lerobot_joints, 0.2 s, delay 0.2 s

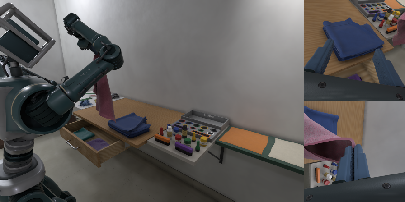R joints 122 13 -60 93 -99 98 -33, 418 37 1419, 69 33 -64, 58 27 77, 3. L joints 13 120 -36 134 73 15 -158, 418 290 1120, 76 -54 -36, -58 -81 0, 66. Torso joints 443. Base. Camera -98 -855 1403, 72 64 -29, 66 -75 -1
{"right_j1.pos": 122.5, "right_j2.pos": 13.5, "right_j3.pos": -59.8, "right_j4.pos": 93.4, "right_j5.pos": -98.8, "right_j6.pos": 98.1, "right_j7.pos": -32.6, "right_grip.pos": 3, "left_j1.pos": 13.2, "left_j2.pos": 120.1, "left_j3.pos": -36.5, "left_j4.pos": 134.5, "left_j5.pos": 73.4, "left_j6.pos": 15.0, "left_j7.pos": -158.0, "left_grip.pos": 60, "t1.pos": 442.8, "forward.pos": 0.0, "left.pos": 0.0, "turn_left.pos": 0.0}

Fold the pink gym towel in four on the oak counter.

{"right_j1.pos": 122.4, "right_j2.pos": 13.6, "right_j3.pos": -59.8, "right_j4.pos": 93.5, "right_j5.pos": -98.7, "right_j6.pos": 98.1, "right_j7.pos": -32.7, "right_grip.pos": 4, "left_j1.pos": 13.3, "left_j2.pos": 120.0, "left_j3.pos": -36.4, "left_j4.pos": 134.5, "left_j5.pos": 73.6, "left_j6.pos": 14.8, "left_j7.pos": -158.2, "left_grip.pos": 60, "t1.pos": 442.9, "forward.pos": -6.9, "left.pos": 51.4, "turn_left.pos": -0.1}
